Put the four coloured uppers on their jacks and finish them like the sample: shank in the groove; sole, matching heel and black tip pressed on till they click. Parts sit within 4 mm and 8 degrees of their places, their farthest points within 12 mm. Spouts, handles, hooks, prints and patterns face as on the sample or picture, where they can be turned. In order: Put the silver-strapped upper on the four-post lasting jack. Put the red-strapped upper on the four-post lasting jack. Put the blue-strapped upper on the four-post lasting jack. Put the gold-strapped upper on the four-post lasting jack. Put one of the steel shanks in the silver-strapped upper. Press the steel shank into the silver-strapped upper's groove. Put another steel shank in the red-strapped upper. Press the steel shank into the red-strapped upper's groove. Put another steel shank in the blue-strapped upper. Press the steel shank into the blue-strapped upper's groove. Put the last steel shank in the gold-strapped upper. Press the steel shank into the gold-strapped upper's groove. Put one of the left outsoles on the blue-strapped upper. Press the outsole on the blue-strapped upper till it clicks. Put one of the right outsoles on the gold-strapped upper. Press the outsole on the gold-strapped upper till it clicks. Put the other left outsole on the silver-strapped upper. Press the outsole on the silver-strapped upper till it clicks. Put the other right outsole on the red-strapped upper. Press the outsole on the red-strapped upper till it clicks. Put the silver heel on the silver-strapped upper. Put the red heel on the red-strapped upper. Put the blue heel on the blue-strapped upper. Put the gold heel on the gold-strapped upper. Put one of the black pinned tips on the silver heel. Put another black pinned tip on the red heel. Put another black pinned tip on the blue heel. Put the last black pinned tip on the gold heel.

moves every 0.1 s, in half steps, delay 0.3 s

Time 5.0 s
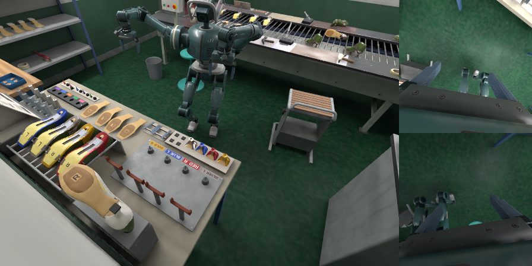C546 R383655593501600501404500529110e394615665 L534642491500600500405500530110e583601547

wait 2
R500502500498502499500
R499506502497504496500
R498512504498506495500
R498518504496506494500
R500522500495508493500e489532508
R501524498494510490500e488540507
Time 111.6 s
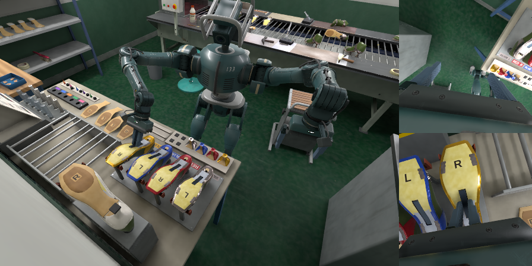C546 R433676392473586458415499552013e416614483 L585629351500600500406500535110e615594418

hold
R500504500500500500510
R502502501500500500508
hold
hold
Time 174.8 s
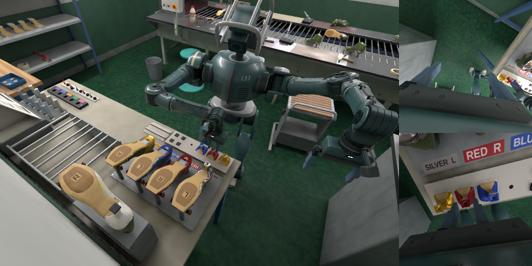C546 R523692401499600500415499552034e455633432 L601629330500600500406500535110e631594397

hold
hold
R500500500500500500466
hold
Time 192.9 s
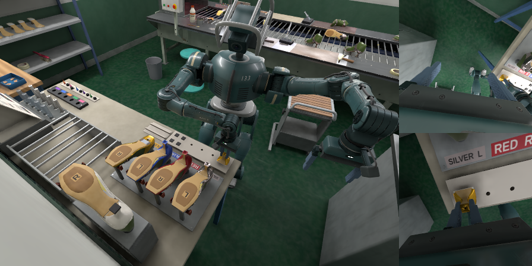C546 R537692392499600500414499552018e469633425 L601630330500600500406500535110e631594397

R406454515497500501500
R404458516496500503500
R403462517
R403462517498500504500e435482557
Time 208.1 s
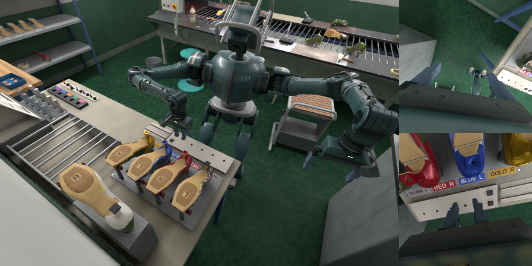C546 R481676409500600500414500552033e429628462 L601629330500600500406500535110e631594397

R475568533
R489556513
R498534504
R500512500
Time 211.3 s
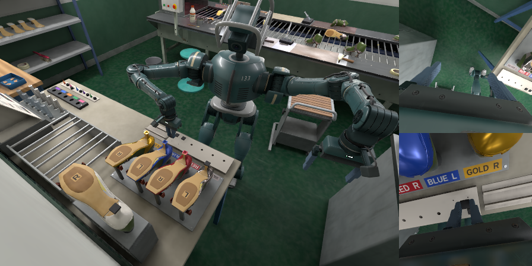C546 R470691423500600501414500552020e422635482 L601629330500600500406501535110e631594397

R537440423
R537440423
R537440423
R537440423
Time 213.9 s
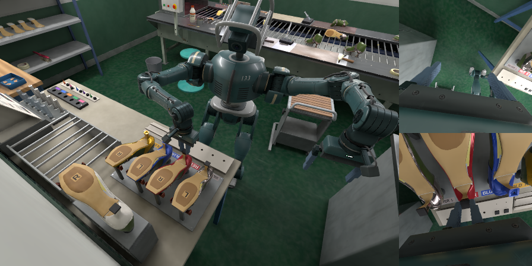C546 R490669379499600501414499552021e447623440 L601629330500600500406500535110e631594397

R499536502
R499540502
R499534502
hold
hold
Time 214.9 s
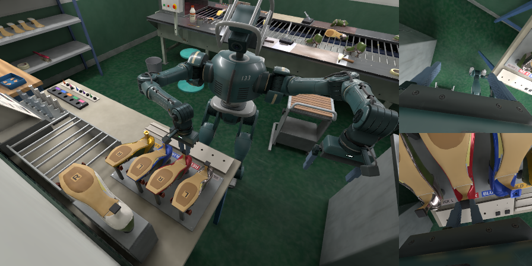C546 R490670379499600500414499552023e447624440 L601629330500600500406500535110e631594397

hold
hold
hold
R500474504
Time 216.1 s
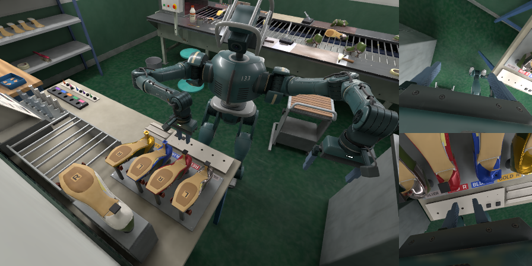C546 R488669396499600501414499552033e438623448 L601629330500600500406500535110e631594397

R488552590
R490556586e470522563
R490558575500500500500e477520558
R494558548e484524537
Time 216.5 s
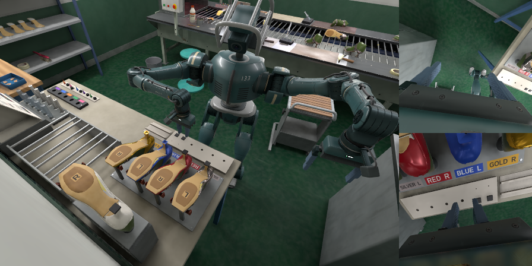C546 R486680416500600501414499552033e429629462 L601629330500600500406500535110e631594397

R497552521e494520517
R500532504e498512504
hold
hold
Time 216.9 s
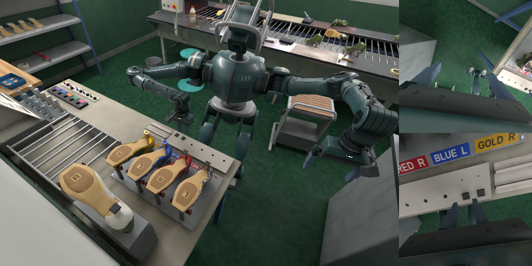C546 R485692430500600501414500552033e424634474 L601629330500600500406500535110e631594397

hold
R499514497
R499530497
R500532500
R500526500
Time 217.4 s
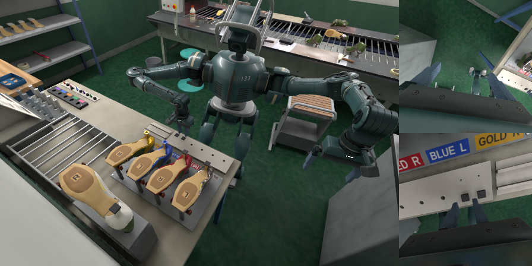C546 R485695430500600501414500552033e424636474 L601629330500600500406500535110e631594397

R500522500
R500520500
R500512500
hold
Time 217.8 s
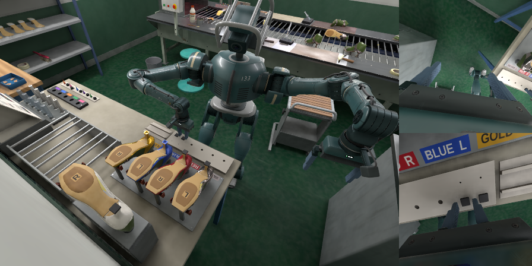C546 R484701430500600501414499552033e424638474 L601629330500600500406500535110e631594397

hold
R500500500500500500468
hold
hold
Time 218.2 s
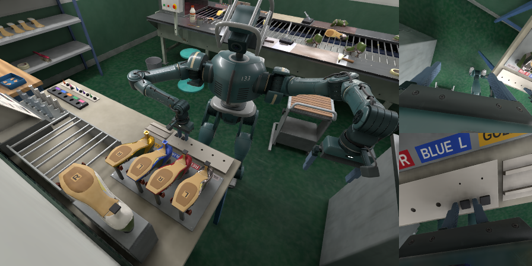C546 R485704430500600501414499552033e424640473 L601629330500600500406500535110e631594397

hold
hold
hold
R500486500
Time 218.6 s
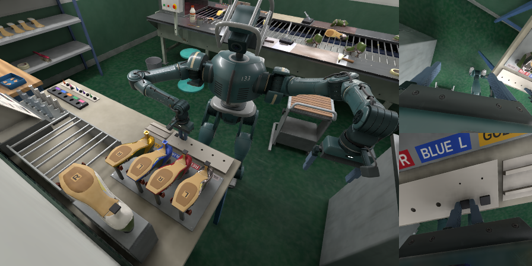C546 R485704430500600501414499552020e424640473 L601629330500600500406500535110e631594397

R499466497
R497442492
R493424483
R481418462
R471420441e505462485
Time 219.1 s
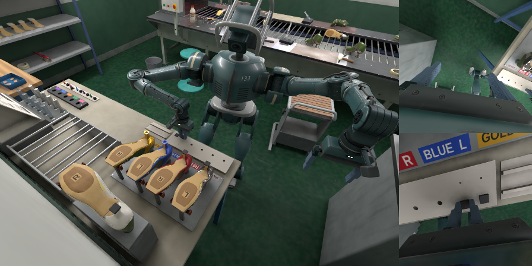C546 R484700430500600501414499552020e424638474 L601629330500600500406500535110e631594397

R467422431e512460475
R464426427
R464428427
R464426427
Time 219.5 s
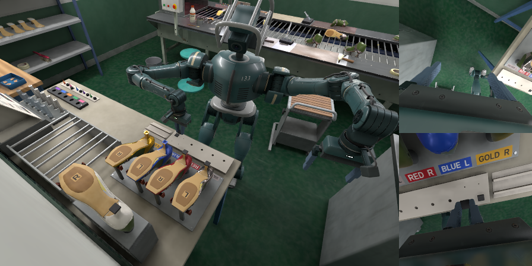C546 R480683422500600501414500552020e424631472 L601629330500600500406501535110e631594397

R464428427
R465438430
R473482449
R485522471
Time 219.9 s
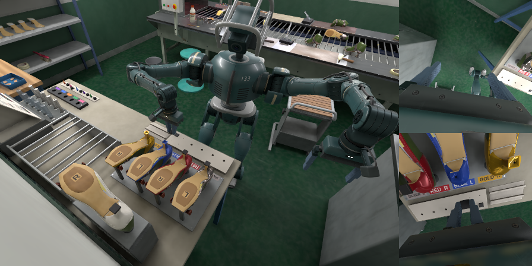C546 R472667406500600501414499552020e428624465 L601629330500600500406501535110e630594397

R494528488
hold
hold
hold
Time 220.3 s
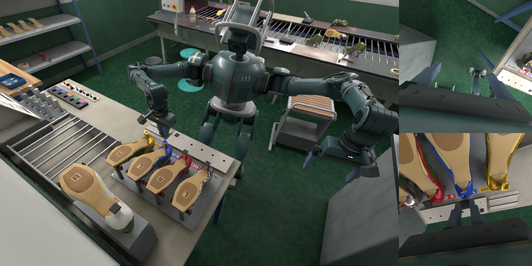C546 R467662395500600501414499552020e431623459 L601629330500600500406501535110e630594397

R500512500
R501522498
R501524498
R500518500
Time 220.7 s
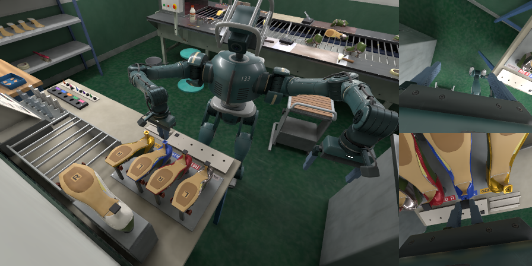C546 R467663394499600501414499552020e431623459 L601629330500600500406500535110e630594397

R500518500
R500520500e499500502
R500518500
hold
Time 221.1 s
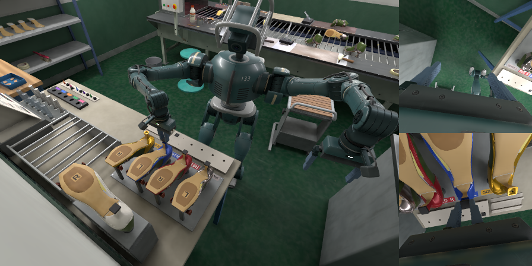C546 R467667394499600501414499552020e431625459 L601630330500600500406500535110e630594397

hold
R499520502
R499530502
R499536502
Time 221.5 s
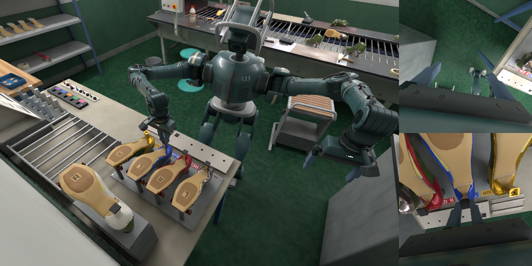C546 R467669394499600500414499552021e431625459 L601629330500600500406500535110e630594397

R501542503
hold
hold
hold
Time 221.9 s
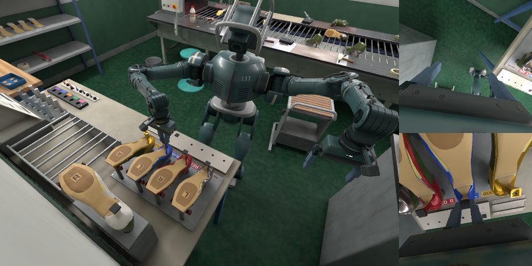C546 R467670394499600499414500552021e431625459 L601629330500600500406500535110e630594397

R498518504505500498512
R498504504
R499500502
R502490501
hold
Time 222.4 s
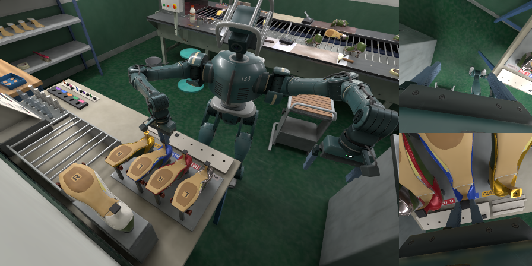C546 R467670394499600500415499552023e431626459 L602630330500600500406500535110e630594397

hold
hold
hold
R502472505
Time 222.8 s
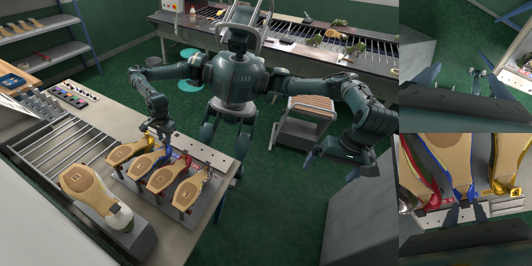C546 R467670394500600501415499552033e431626459 L601629330500600500406500535110e630594397

R503452517
R510480549
R514524580
R516550592
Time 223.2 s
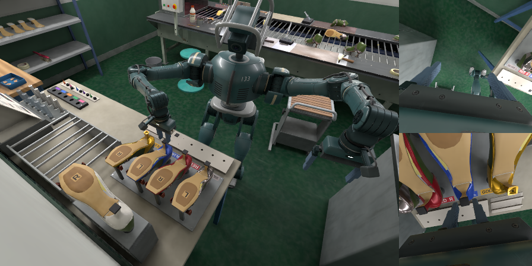C546 R467666395500600501415499552033e431625459 L601629330500600500406501535110e630594397

R516558590500500500500e470522566
R519562589e476518564
R519562589
R516564586
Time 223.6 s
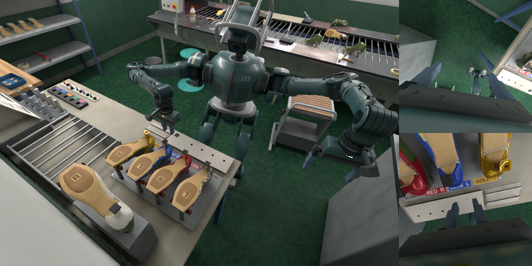C546 R470671412500600501415499552033e426627469 L601629330500600500406500535110e630594397

R515566579
R511564552
R505558522
R502536505
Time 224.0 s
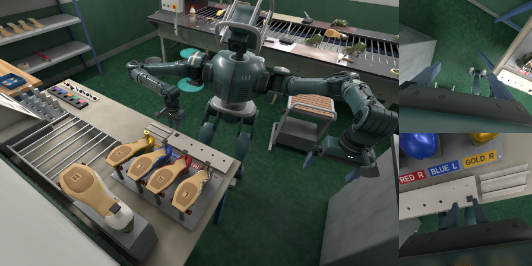C546 R474685431500600501414499552033e421631483 L601630330500600500406500535110e631594397

hold
hold
hold
R498514499
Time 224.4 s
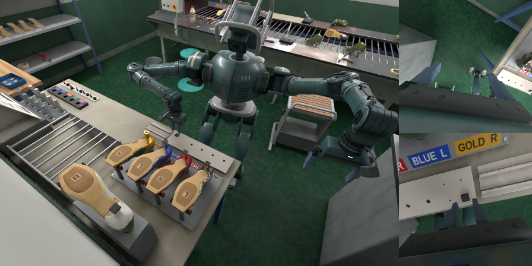C546 R475695436500600501414500552033e421636487 L601630330500600500406500535110e631594397

R498528499
R499530497
R501526498
R500524500
R500520500
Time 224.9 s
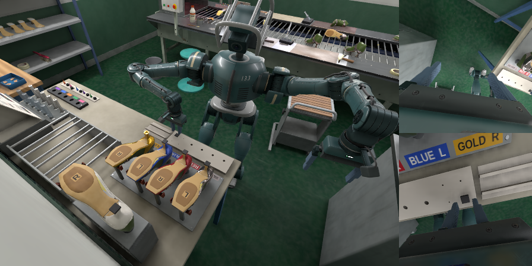C546 R475698436500600501414499552033e421637487 L601629330500600500406500535110e631594397

R500510500
R500504500
hold
hold
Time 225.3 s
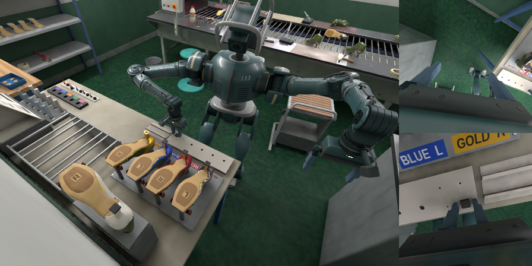C546 R475703436500600501414499552033e421639487 L601629330500600500406500535110e631594397

R500500500500500500468
hold
hold
hold
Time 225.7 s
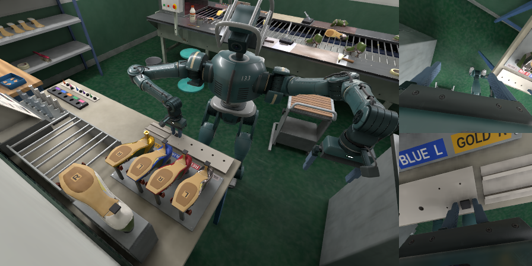C546 R475704436500600501414499552033e421639487 L601629330500600500406500535110e631594397

hold
hold
R500486500
R498472499
R496452498
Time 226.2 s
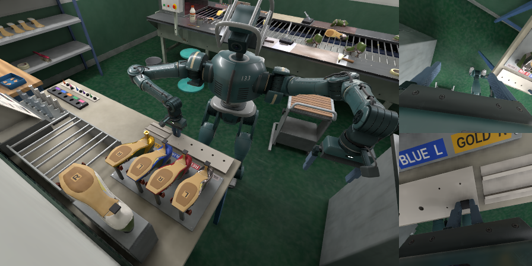C546 R475704436500600501414499552020e421639487 L601629330500600500406500535110e631594397

R492436494e499472502
R476428480e498468504 Le501498503
R461426466
R449432458
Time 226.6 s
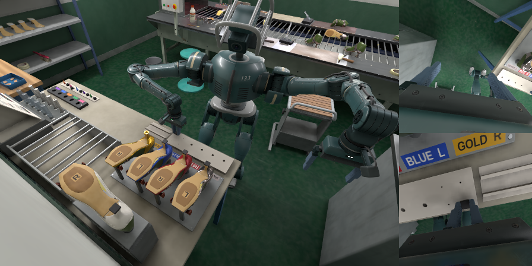C546 R475698435500600501414500552020e421637487 L601629330500600500406500535110e631594397

R445434453
R443438452
R444438451
R444438451
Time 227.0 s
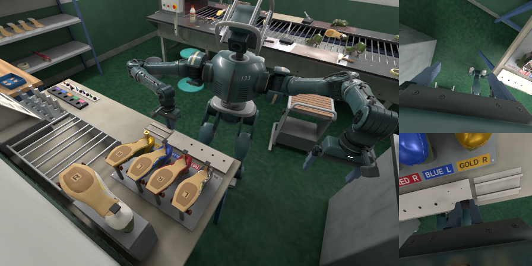C546 R467682429500600501414500552020e421631488 L601630330501600500406501535110e631594397

R443438452
R441440452
R445452453e509478471
R463490467e505490485
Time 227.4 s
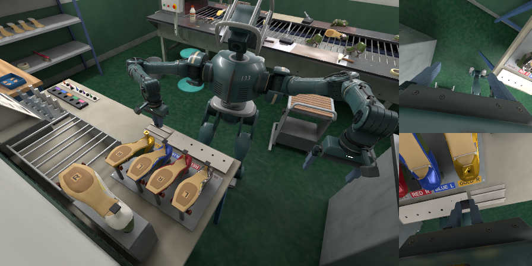C546 R455668418500600502414500552020e422628484 L601629330501600500406501535110e631593397

R483526485e500504500
R495528497e498506504
Re498504504
R500502500
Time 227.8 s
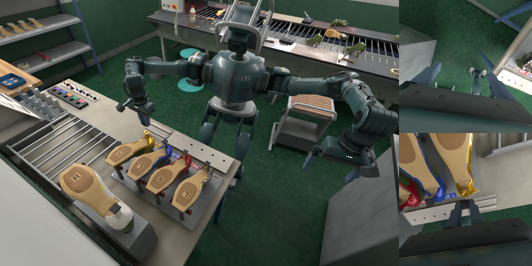C546 R444659409500600501415500552020e423624478 L601630330500600500406500535110e631594397

hold
hold
hold
R501510498
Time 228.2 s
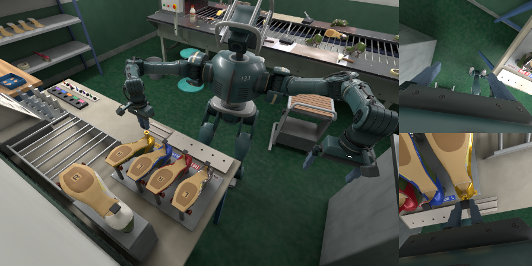C546 R443663409500600501414499552020e423625479 L601629330500600500406500535110e631594397

R501522498
R501524498
R501518498
R500518500
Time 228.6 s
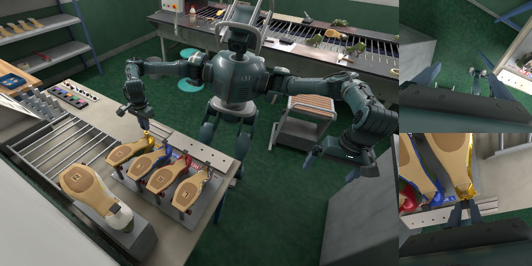C546 R443664408500600501415499552020e423626479 L601629330500600500406500535110e631594397

R500520500
R500516500
R500512500
hold
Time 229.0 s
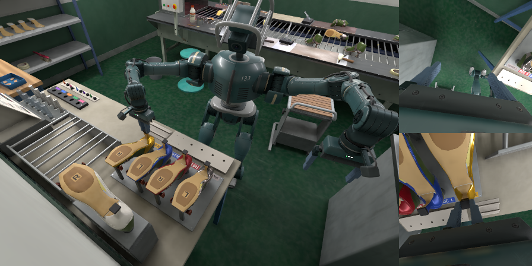C546 R443668408500600501415499552020e423627479 L601629330500600500406500535110e631594397

hold
R500520500
R499528502
R499534502
R499536502
R499536502
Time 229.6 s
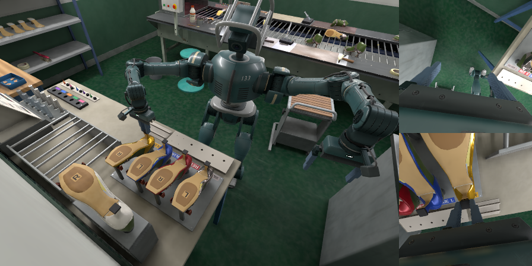C546 R443669408500600501415499552021e422628479 L601629330500600500406500535110e631594397

hold
hold
R499518502504500497512
R499504502
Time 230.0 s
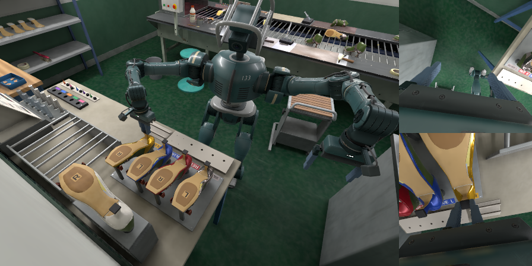C546 R443670408499600500415499552021e422628480 L602629330500600500406500535110e631594397

R499502502
R502492501
hold
hold
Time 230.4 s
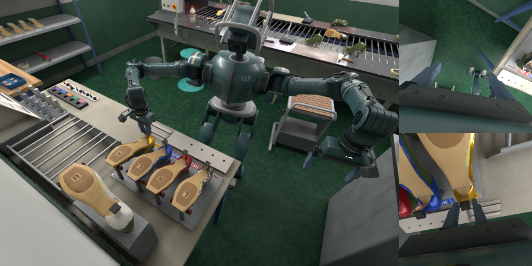C546 R443671408500600501415500552033e422629480 L601630330501600500406501535110e631594397

hold
hold
R501476503500500500538
R502450505
R512430517
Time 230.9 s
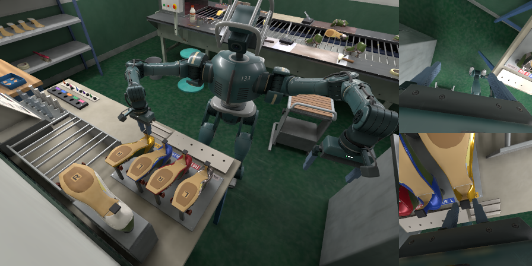C546 R443670409500600501415500552033e422628479 L601629330500600500406501535110e631594397

R520424532
R526422543e501468516
R528428547e501460525
R525442541e503458526
